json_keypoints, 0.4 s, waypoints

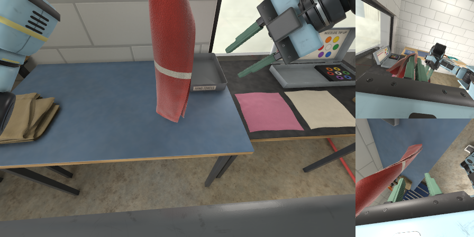R 466 -159 1157, 30 54 -79, -72 -41 -56, 50. L 582 12 1329, 0 -100 4, -100 0 1, 5. Base. Head -4 52. Camera 179 -5 1327, 62 -4 -79, -7 -100 0
{"right": {"points": [430.1, -223.5, 1251.5, 491.6, -144.4, 1176.7, 440.9, -173.5, 1137.4]}, "left": {"points": [581.7, 132.1, 1323.8, 568.9, 12.2, 1328.6, 594.1, 12.1, 1328.4]}, "base": [0.0, 0.0, 0.000], "head": [-0.067, 0.905]}

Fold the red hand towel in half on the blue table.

{"right": {"points": [430.6, -223.0, 1251.4, 492.1, -143.8, 1176.6, 441.4, -172.9, 1137.3]}, "left": {"points": [582.4, 132.3, 1323.7, 572.2, 12.4, 1328.6, 592.2, 12.4, 1328.5]}, "base": [-0.1, 0.0, 0.000], "head": [-0.069, 0.902]}
